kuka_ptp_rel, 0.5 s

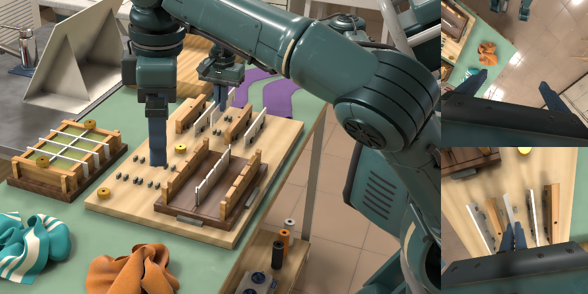R joints 94 94 -98 83 -90 86 -77, 338 -619 103, 1 0 -100, 91 -41 0, 4. L joints 146 13 -127 64 -35 101 -142, 469 117 447, 0 0 -100, 0 100 0, 110. Torso joints 360. Base. Camera 438 844 867, -6 -85 -52, -100 5 3

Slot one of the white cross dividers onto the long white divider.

R: PTP_REL {A1 1.33, A2 0.43, A3 6.23, A4 12.87, A5 0.30, A6 7.78, A7 -5.65}
R: GRIP(0.0)
